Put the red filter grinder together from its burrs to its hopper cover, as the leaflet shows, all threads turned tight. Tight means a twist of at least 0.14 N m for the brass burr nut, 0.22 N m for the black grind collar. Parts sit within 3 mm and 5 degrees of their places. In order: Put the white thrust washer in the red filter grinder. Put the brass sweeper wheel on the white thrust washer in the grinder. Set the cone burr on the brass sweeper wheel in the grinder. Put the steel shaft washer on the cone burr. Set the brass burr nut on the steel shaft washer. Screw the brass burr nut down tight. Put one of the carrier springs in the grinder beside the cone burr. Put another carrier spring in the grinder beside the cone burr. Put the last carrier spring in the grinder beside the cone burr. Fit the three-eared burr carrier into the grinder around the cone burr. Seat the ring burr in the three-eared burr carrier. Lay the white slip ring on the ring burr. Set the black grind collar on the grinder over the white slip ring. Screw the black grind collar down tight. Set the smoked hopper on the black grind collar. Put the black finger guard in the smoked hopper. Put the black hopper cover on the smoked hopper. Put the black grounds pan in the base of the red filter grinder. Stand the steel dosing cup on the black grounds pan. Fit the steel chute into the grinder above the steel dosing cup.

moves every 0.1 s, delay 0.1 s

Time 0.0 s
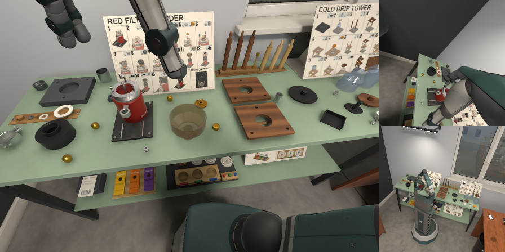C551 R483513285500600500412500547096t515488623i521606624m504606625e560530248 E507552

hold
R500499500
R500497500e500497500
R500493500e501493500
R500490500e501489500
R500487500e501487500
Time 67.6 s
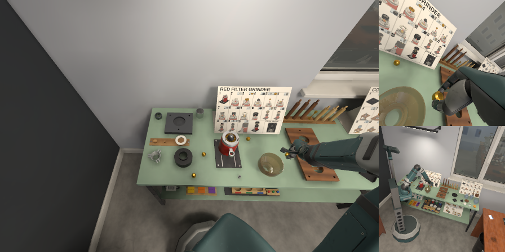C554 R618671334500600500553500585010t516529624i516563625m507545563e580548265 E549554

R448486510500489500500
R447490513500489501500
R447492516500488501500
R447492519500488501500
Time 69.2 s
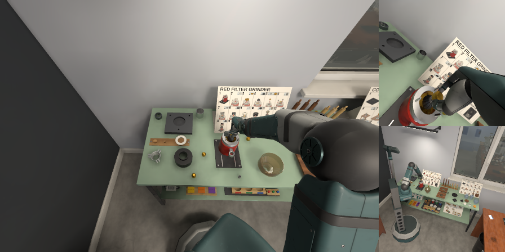C554 R555667362500600500506500600010t517529624i516563625m507545563e553548275 E549554

R501503500
R501506500
R501507500500500500500
R501507500
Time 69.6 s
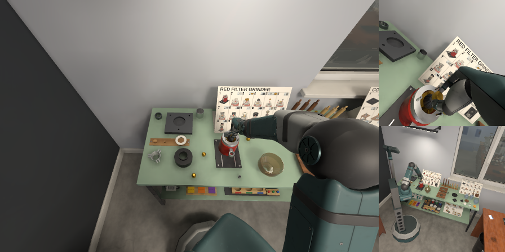C554 R555669362500600500506500600010t517529624i516563625m507545563e553549276 E549554

R501505500
hold
hold
R501500499500504503500
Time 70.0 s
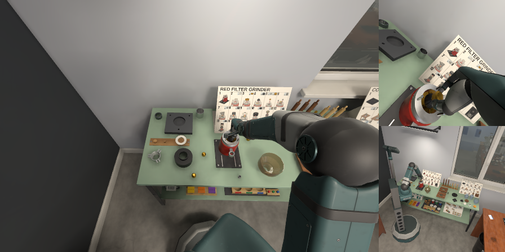C554 R555671362500600500506500600010t517529624i516563625m507545563e554550277 E549554

R501500499500508505500
R502500499501511508500
R502500499502513509500
R502500499502514510500
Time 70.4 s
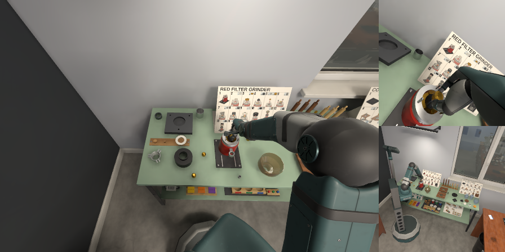C554 R555671362493600501517500599010t517529624i516563625m507545563e554550277 E549554

R502500498503514510500
R502501498504514510500
R502501498504513510500
R502500498503511508500
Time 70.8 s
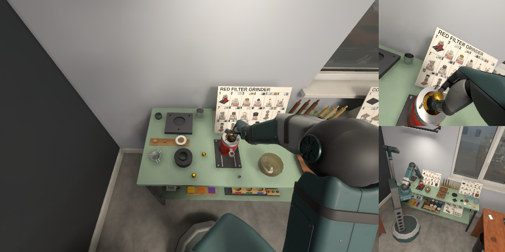C554 R555671362477597510539499592010t517529624i516563625m507545563e555550277 E549554

R501500498502507506500t500509498i501491497
R501500499501504503500t500503499i500497499
Rt500499500i500501500
Rt500497500i500502500
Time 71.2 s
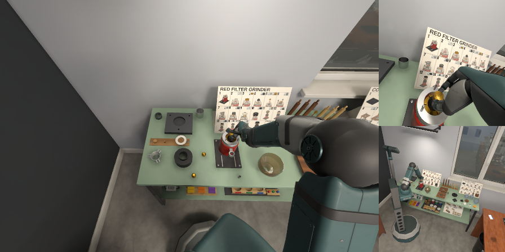C554 R556671362472595515548500588011t516529624i516564625m507545563e555550276 E549554

hold
hold
Rt500501500
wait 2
R499493500499497498500
R499488501496492494500
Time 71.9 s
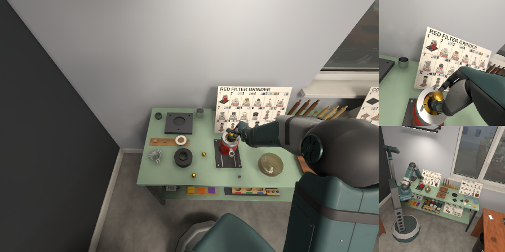C554 R556671361472595515548500588013t516527624i516566625m507545563e555550276 E549554

R497489503491483488500
R496495505486474484500i500501500m500499502
R494498506483467481500t500499500m500499506
R493499505482463481500t499499500m500498507
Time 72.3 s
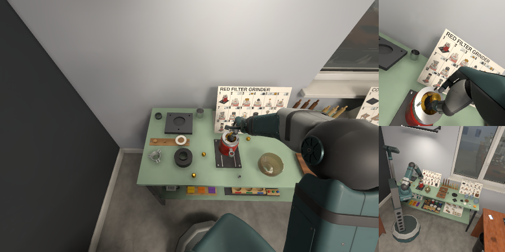C554 R555667362490599494520508598013t516527624i516567625m507544564e554549275 E549554

R493498504482460483500m500499507
R494499503482459485500i499500500m499500505
R494500502482457487500
R494501500483457489500m500500502
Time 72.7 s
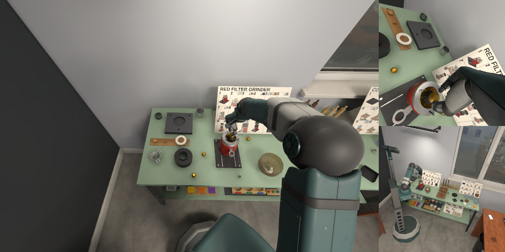C554 R554667363526592472467536587014t515527624i515567625m506543572e552554281 E549554

R494501499484458492500m500501502
R496501498484460495500
R498500498487467497500
R498500499491476499500
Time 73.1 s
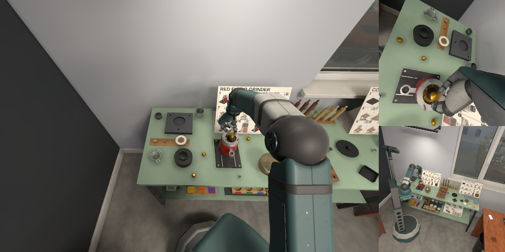C554 R553667363552582476430557543014t515527624i515568626m506544574e549563288 E549554

R499500499495487500500
hold
hold
R504501499500501500500
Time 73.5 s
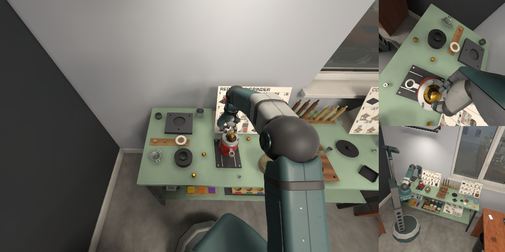C554 R553667362557580480425560527014t515527624i515568626m506544574e548566290 E549554

R506503498500505500500
R506503500500524500500
R505501503500544500500
R505500504500554500500
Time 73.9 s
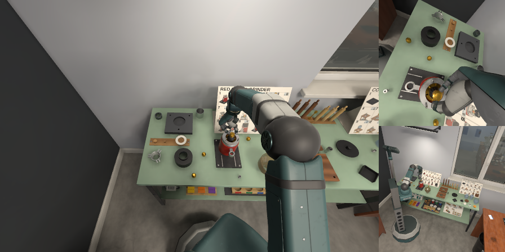C554 R554668362550580467434560544015t515527624i515569626m506544574e549567291 E549554

R506500503500556500500
R507500502500556500500i501497499
R507501500500556500500i501496499
R507501498500556500500
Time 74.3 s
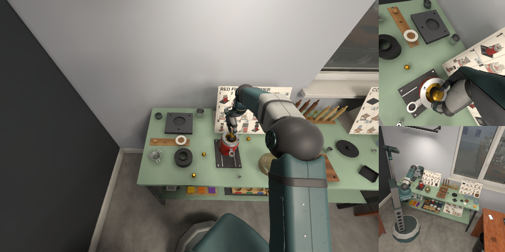C554 R555667362509580440488560579015t515527624i515570626m506544574e553569292 E549554

R506500497500556500500i500495499
R506500496500556500500
R505500494500556500500i499494499
R504500493500556500500
